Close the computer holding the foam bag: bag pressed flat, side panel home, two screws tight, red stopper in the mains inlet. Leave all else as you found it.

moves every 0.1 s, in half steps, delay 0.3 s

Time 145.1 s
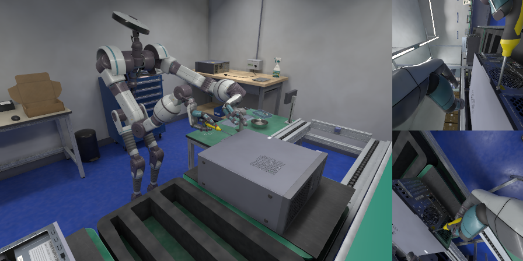C524 R519615529586521454474596495007t523538653i525575655m509556579e407649598 L554594492540547421576532557024t521473653i522411655m509446593e525591655

R501500498
R500500500
hold
hold
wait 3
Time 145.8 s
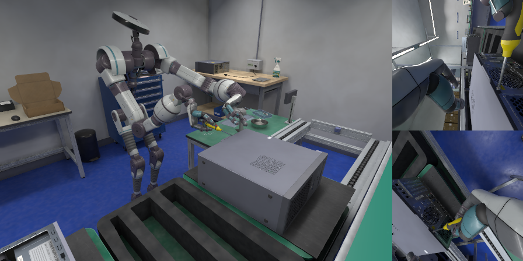C524 R519615529586521454474596495007t523538653i525575655m509556579e407649598 L554594492540547421576532557024t521473653i522411655m509446593e525591655

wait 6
R501500498501500498500
R502504500502500493500
R500510500501502489500e493512529
R500514502502502485500e491514537
R502512501502502485500e489514538
R502514501502502485500e489512536
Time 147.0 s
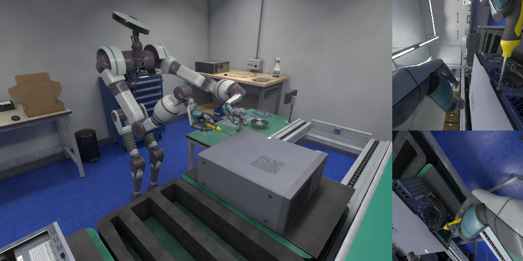C524 R519616529587519455477597496007t523538653i525575655m509556579e407650601 L554594492540547421576532557024t521473653i522411655m509446593e525591655

R502514501500502485500e491512535
R502514501502502485500e491512535
R502512500502502485500e492510531
hold
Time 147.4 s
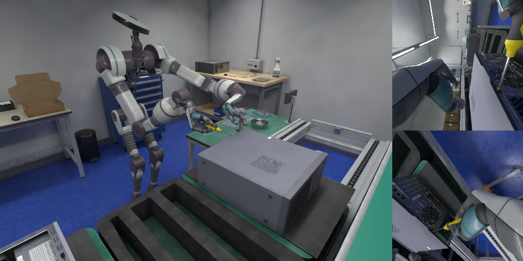C524 R520618529588511454487599499007t523538653i525575655m509556579e404653609 L554594492540547421576532557024t521473653i522411655m509446593e525591655

hold
hold
hold
hold
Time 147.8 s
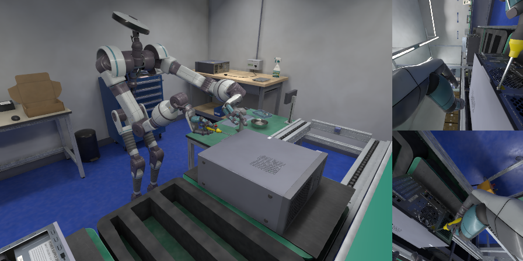C524 R520620529588504453495600500007t523538653i525575655m509556579e403654613 L554594492540547421576532557024t521473653i522411655m509446593e525591655

hold
hold
R500500500
R498500499
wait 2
R502500500
hold
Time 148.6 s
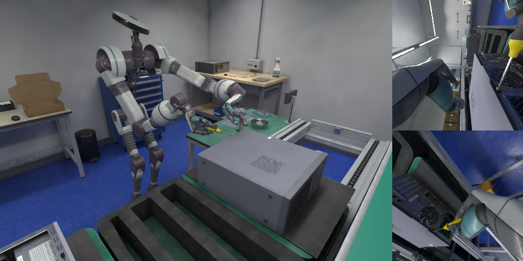C524 R520620529588504453495600500007t523538653i525575655m509556579e403654613 L554594492540547421576532557024t521473653i522411655m509446593e525591655

hold
R501500498
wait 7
R502500500
hold
R500500500
hold
R500498498
hold
hold
hold
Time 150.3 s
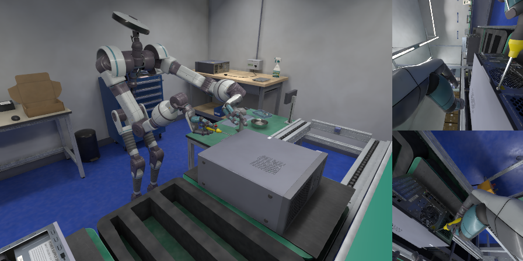C524 R520620529588505453495600500007t523538653i525575655m509556579e403654613 L554594492540547421576532557024t521473653i522411655m509446593e525591655

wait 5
R500500500
R499500502
R495500505
R493500506
R492500508
R492500510495502503500e490504501
R497498513468506529500e487500466
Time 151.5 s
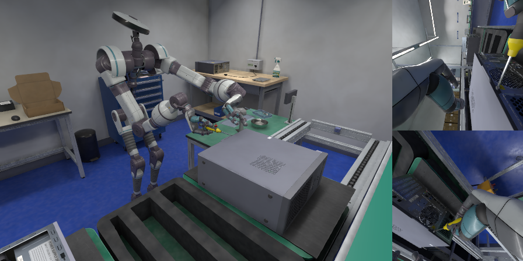C524 R519620530588504453495600500007t523538653i525575655m509556579e403655614 L554594492540547421576532557024t521473653i522411655m509446593e525591655

R503494514440508557500e485492417
R504492509425506571500e481478369
R502496501424504575500e484468366
R501498498424502575500
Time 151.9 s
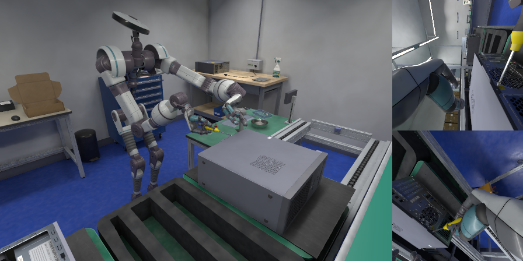C524 R518620532586509450481597485007t523538653i525575655m509556579e400655606 L554594492540547421576532557024t521473653i522411655m509446593e525591655

R502496500424502575500e500464411
R503496503422500576500
R502496501424500573500e495460417
R504500501424500573500
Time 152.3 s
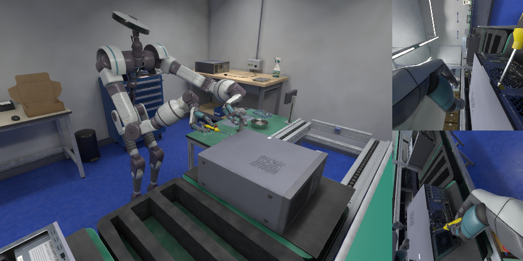C524 R518620532576523439438553442007t523538653i525575655m509556579e398648583 L554594491540547421576532557024t521473653i522411655m509446593e525591655

R502500500424500573500e488458421
R502502500424500573500e478470438
R502500500424500573500e468480448
R502502501424500575500
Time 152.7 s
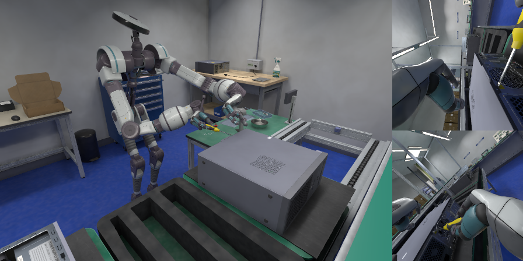C524 R518619533563523425429478433007t523538653i525575655m509556579e396640567 L554594492540547421576532557024t521473653i522411655m509446593e525591655

R502502501424498575500
R502502500424498573500e451446415
R500504498429498568500
R500502498454498545500
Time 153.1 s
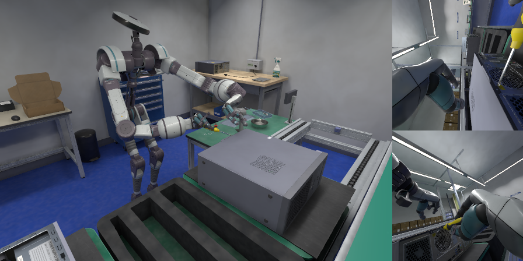C524 R518619533552510416459416464007t523538653i525575655m509556579e389634554 L554594492540547421576532557024t521473653i522411655m509446593e525591655

hold
hold
R502500500500498500500
R500500498
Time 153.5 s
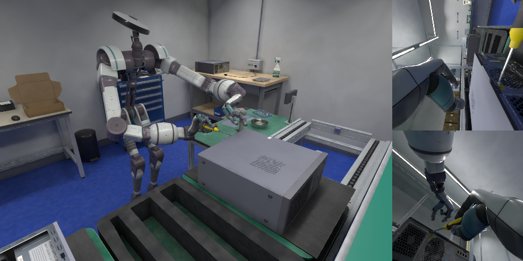C524 R518619532551496414497400503008t523538653i525575655m509556579e383626544 L554594491540547421576532557024t521473653i522411655m509446593e525591655

hold
hold
hold
hold
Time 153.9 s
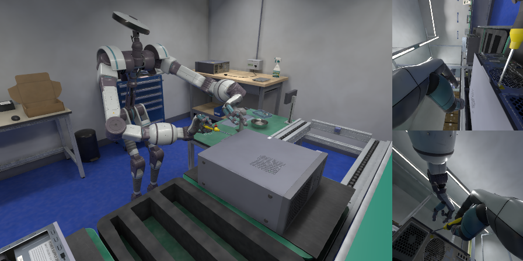C524 R518619533552496415497400503008t523538653i525575655m509556579e382626543 L554594492540547421576532557024t521473653i522411655m509446593e525591655

hold
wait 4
R502502500469500531500e478466462
R502502500437500562500
R497502497422500576500e437412417
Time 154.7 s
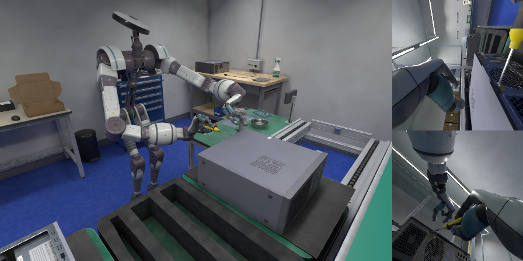C524 R518619532552496415497400503008t523538653i525575655m509556579e382626543 L554594492540547421576532557024t521473653i522411655m509446593e525591655

R498504499421500578500
R497502497421498578500e437396423
R498504499423498580500
R497502497427498577500e450394441
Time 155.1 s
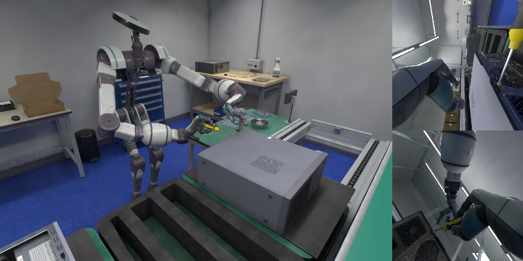C524 R518618533556483419537418543008t523538653i525575655m509556579e372611529 L554594492540547421576532557024t521473653i522411655m509446593e525591655

R497500497432498571500
R497498497440496563500e477400460
R498500500449496557500
R500496500453498551500e515394469
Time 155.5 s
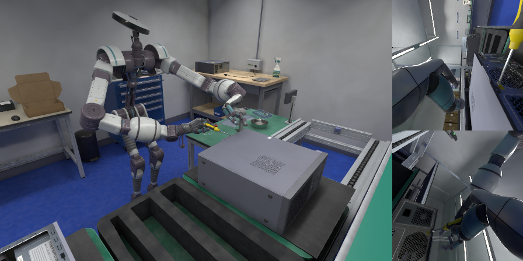C524 R518619533567475430567481572008t523538653i525575655m509556579e362591517 L554594492540547421576532557024t521473653i522411655m509446593e525591655

R500498498455500549500
R501496496455500549500e537390482
R501496498453502549500e543394491
R500498498453502549500e557390498
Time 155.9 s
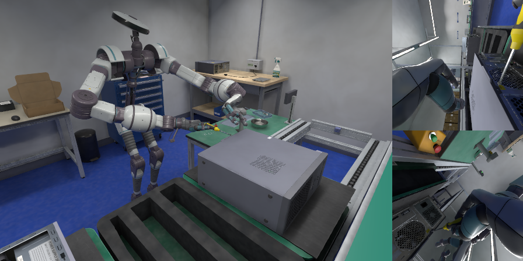C524 R518619533577478441563535569007t523538653i525575655m509556579e364570511 L554595492540547421576532557024t521473653i522411655m509446593e525591655

R500496500450502554500e571384504
R501496496445504558500e578388513
R502496500439504561500e591400524
R503494497435504566500e604410535
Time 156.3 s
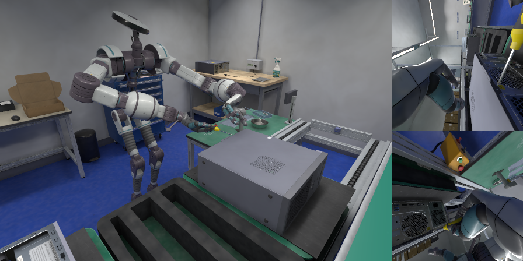C524 R518619533584486447544576549007t523538653i525575655m509556579e374549510 L554594492540547421576532557024t521473653i522411655m509446593e525591655

R502498500432506571500e610436542
R502494500426506575500e621456551
R502494501439506561500e603474548
R504500501477504524500
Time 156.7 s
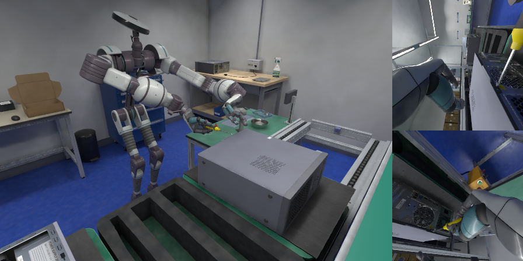C524 R518620532587501451503600507007t523538653i525575655m509556579e392532516 L554595492540547421576532557024t521473653i522411655m509446593e525591655

R505498497507504494500
R499500494512504489500
hold
hold
